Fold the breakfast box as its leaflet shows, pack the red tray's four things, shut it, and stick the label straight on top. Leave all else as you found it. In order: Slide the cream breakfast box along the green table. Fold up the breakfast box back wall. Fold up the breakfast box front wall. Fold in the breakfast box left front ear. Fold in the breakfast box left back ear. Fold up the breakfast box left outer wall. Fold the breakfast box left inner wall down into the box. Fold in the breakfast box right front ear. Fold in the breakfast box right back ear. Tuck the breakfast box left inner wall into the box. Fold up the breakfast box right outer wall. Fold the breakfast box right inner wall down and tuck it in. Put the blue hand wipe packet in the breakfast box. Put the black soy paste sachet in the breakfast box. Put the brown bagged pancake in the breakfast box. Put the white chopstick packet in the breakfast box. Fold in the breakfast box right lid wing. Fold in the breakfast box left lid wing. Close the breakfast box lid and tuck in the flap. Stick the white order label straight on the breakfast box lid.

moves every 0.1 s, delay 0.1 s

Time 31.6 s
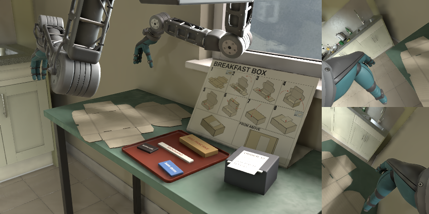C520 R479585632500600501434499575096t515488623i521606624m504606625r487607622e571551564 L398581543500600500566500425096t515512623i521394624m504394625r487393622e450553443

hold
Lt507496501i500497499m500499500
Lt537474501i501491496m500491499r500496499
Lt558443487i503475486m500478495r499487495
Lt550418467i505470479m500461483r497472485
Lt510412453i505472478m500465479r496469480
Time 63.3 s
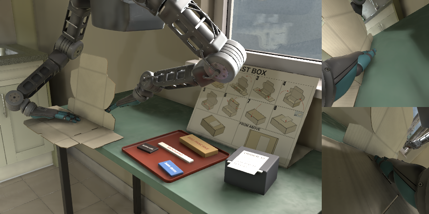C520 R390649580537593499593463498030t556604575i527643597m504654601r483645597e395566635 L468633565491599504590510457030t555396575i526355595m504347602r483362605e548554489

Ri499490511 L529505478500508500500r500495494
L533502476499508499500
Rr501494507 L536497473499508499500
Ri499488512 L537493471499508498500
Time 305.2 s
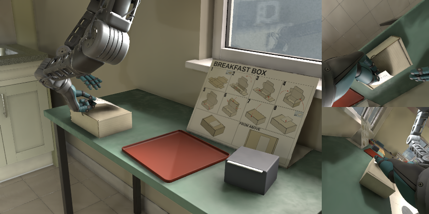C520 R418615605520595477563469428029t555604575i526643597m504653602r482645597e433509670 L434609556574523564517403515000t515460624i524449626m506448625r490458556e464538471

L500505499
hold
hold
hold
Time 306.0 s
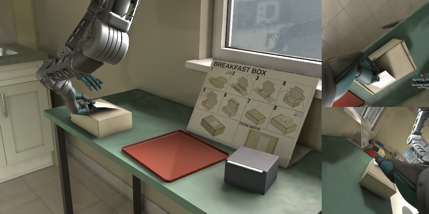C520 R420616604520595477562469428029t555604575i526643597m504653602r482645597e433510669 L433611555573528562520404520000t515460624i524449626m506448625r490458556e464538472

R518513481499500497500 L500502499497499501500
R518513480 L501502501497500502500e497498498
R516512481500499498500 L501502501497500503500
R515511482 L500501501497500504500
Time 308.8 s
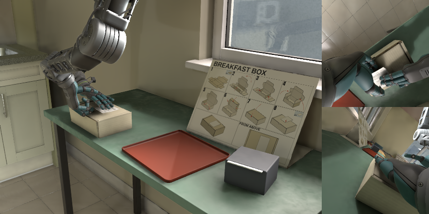C520 R435631586527593474560463429029t555604575i526643598m504654602r482645597e437525655 L433610557570539560526408530060t515497625i524416626m504429622r490460565e463537471

Ri501501497r502495505 Li499485498m501458496
Ri501501496r502495506 Li499483498m502457496r500500501
Ri501502495r502495506 Li500482498m503456496
Ri501502495 Li500481498m504455496
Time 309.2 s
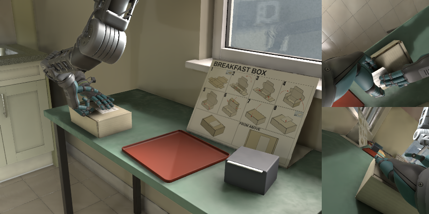C520 R435631586527593474560463429030t555604575i527644596m504654601r482645598e437525655 L433610557570539560526408530063t515498625i523415626m503426623r490460566e462537471

Ri500500499m501497503r502496505 Li500480497m505455495
Ri500498503 Li500479497m506455495
Rr502496504 Li500478496m507456494
Ri499498504r502497504 Lm508456493
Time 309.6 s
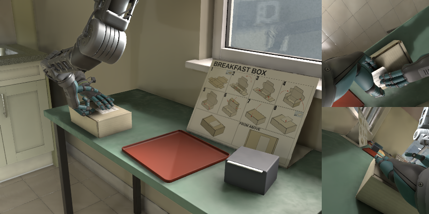C520 R435631586526593474560463429030t555604575i527644595m504654601r482645598e437525655 L433609558570539560526408530065t515498625i523414626m503422626r490460566e463537471

Rm501497504 Li500477495m509458492
Ri500499501m501496504r502497503 Li500476495
Ri500500501m502497504r502496504 Li500475494m510460491
Ri500500501m502497504r502497503 Li500474494m511460492
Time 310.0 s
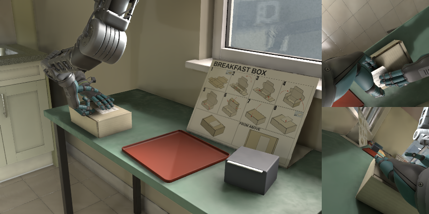C520 R435631586526593474560463429029t555604575i527643597m504653601r482645598e437525655 L433609557570539560525408530067t515498625i524413626m504420627r490460566e463537471

Ri500500501r502497503 Li500473493m511461491
Ri500498502m501496504r502496503 Li499473493m512461491
Ri500497503m501497503 Li499472493m513462491
Ri500498502m501497503 Li498471493
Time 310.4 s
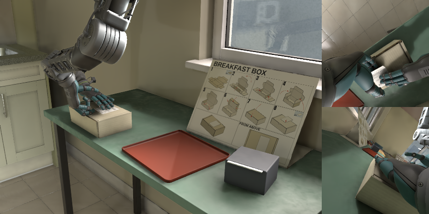C520 R435631586527593474560463429030t555604575i527643597m504654602r483644598e437525655 L434609557569539560525408530067t515498625i525413626m505420627r490460566e463537471

Ri500501499m501497504r501497503 Li498471492
Ri500500499r501498503 Li499470492
Ri500501499
R499500500500500500500i500499500 L499500500500500500500t500497500i500473493m509465493
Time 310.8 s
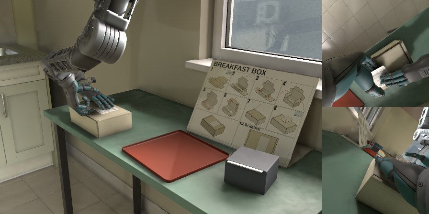C520 R435631586527593474560463429030t555604575i527644596m504654602r483644598e437525655 L433609557569540560526408530068t515498625i523412625m508420626r490460566e463537471

Rm501496504r500497503
Rm501496504 Li501479494m505474494
Li501484495m503480496
Ri500501500m501498501r500499501 Li501486496m502482496
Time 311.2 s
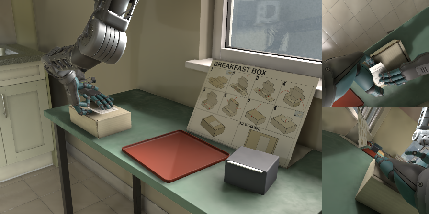C520 R435631585527592473560462430029t555604575i527643597m505652603r483643599e437526655 L433607558569540560526409531077t515496625i523402624m511405624r490460566e463537470

Rr500500501 Li501488497m501483497
Li502490497m500484497
Rm500497503r499500501 Li502492498m500485498
Li502493499m499486498
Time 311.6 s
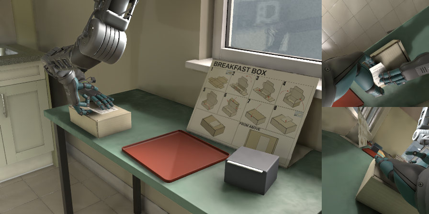C520 R434631586527593473560462429029t555604575i527644597m505652602r483644599e437525655 L433607558569540560526409531076t515495625i523402624m510406625r490460566e463537471

Rr499501498 Li502495499m500486498
Rr500499500 Li502496500m500487499
R500501500 Li503497500m499487499
Rr500500499 L500506496i502499500
L501503497i502500500m498487498
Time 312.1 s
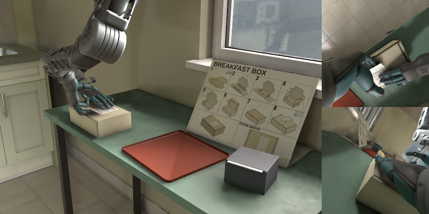C520 R434631586527593473560462430029t555604575i527644597m505652603r483643600e437525655 L433607558569540560527409531074t515495625i524404625m510409626r490460566e463537471

R500503500r499501498 L501500496i501501500m498488498
Rm500498503r499501497 L500496496i500504500m497489498
R500503500r500501497 L497494494i499506501m496492499
Rm500498503r500501496 L493494492i498506501m497497500
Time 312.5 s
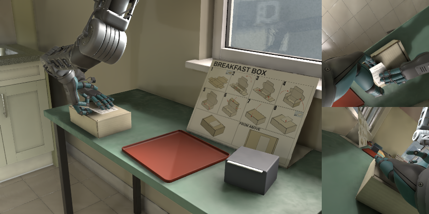C520 R435631586527592473560462430029t555604575i527644597m505652603r482643600e437525655 L433606557569540560526408530077t515495625i525406625m507401625r490460566e463537470

R500503500m500499501r500502495 L490496490m498501500
Rr500502495 L488497489m500509501
Rm499499502r500501498 L485495487m501511501
R500500499i500501499r500498503 L483491485
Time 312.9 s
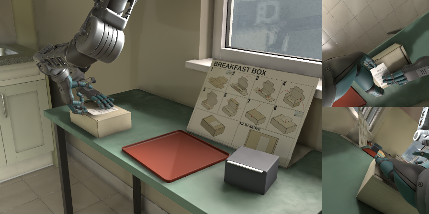C520 R434632586527593473560462430030t555604575i527644596m505654601r482646594e437526654 L428604553569540560526408531073t515495625i523411626m505404625r490460566e462536468

R500496499r500498504 L481487483m501505500
R500491500i500499500m500496505r500498504 L481485482
R498488498i500500499m500499500r500500501 L486481478e494489484
R494487495i500499500r500501499 L495477473
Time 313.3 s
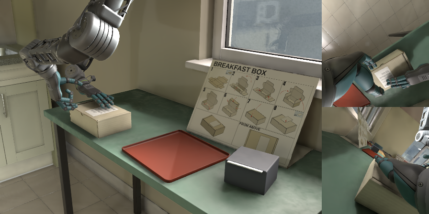C520 R434629586527593474560463429029t555604575i527644597m504651605r482644598e438524656 L420597545569540560526408531069t515495625i523411626m506411625r490460566e459533465

R489490489i500500501m500500499r500501499 L504473466
R483495485m500503496 L510470464
R481500483m500504495 L512471465
R483503485i500500499 L511475470
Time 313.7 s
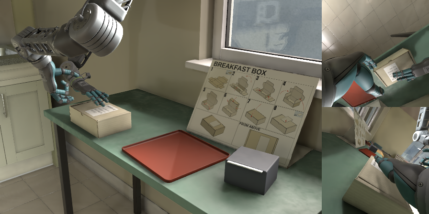C520 R429625581526593474560463429028t555604575i527644597m504649607r482645597e435524656 L422585531569540560526408531069t515495625i523411626m506411625r490460566e462528453

R490507492i500501498 L508483480
R496511497 L503492490
R499513500i500501498
R500513500
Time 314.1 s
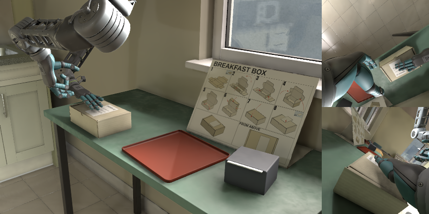C520 R425629578527593474560463429027t555604575i527642599m504650606r482645597e433528652 L425579524569540560526408531069t515495625i523411626m506411625r490460566e468524445

R500510500
R500507500m500503496
hold
Rm500501498 L501500500
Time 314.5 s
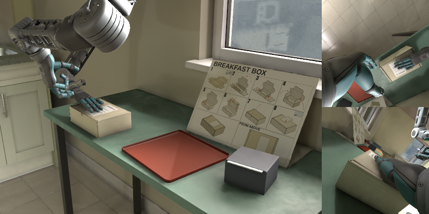C520 R425632578527592473560462430029t555604575i527643598m504653602r482645597e432530649 L425579524569539560526408530069t515495625i523411626m506411625r490460566e468524445

Ri500501498
Ri500501498m500501498
Ri500501497m500500498
Ri500501497m500500497
hold
R501502500i500498500m500498499
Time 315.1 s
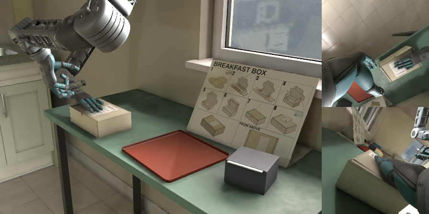C520 R425632578527592473560462430030t555604575i527644597m504654601r482645597e432530649 L425579524569539560526408530069t515495625i523411626m506411625r490460566e468524445

R500502500i500499499m500499498
R500503500i500498500m500499500
R500504501i500499499
Ri500499501m500499502r500498503
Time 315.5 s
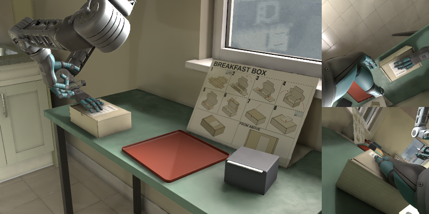C520 R425633577527593473560462430030t555604575i527644594m504654598r482646596e432531649 L425579524569539560526408530069t515495625i523411626m506411625r490460566e468524445

Rm500499503
R500499500i500499503r500497503
R501494500m500498504r500498502
R500488501i500499503
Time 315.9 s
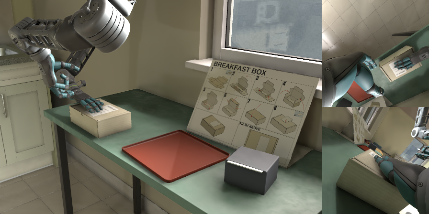C520 R425633578527592473560462430030t555604575i527644594m504655598r482646596e432531649 L425579524569539560526408530069t515495625i523411626m506411625r490460566e468524445

R498482503i500498504m500497504r500498502
R490478510i500499503m500499502r500499501
R482476520i500501500m500500501
R476475528i500501499m500501499r500501499
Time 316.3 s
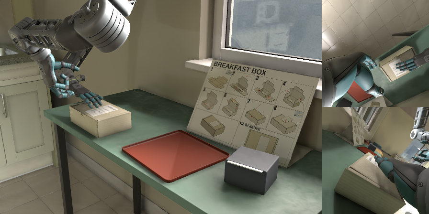C520 R423626579526593474560463429028t555604575i527642598m504652603r482644598e432526654 L425579524569539560526408530069t515495625i523411626m506411625r490460566e468524445

R473475532m500501499
R472475533
R471475533
R471474533
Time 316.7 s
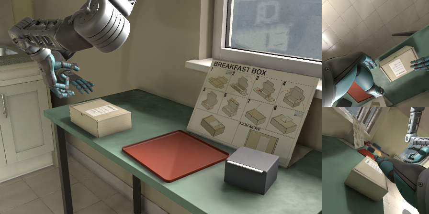C520 R412614593526593474560463429029t555604575i527643597m504653602r482645597e428517664 L425579524569539560526408530069t515495625i523411626m506411625r490460566e468524445

R471474533
R475478529
R481484522
R489491513
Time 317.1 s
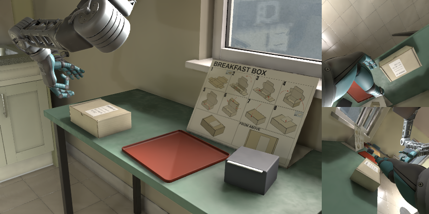C520 R400604606527593474560463429029t555604575i527643597m504653602r482645597e423509670 L425579524569539560526408530069t515495625i523411626m506411625r490460566e468524445

hold
hold
hold
R500500500
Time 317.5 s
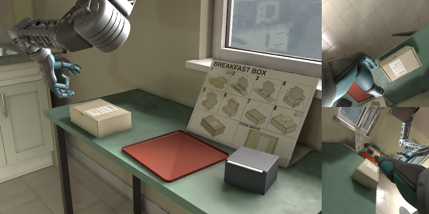C520 R397601610527593474560463429029t555604575i527643597m504653602r482645597e422507672 L425579524569539560526408530069t515495625i523411626m506411625r490460566e468524445

hold
hold
hold
hold
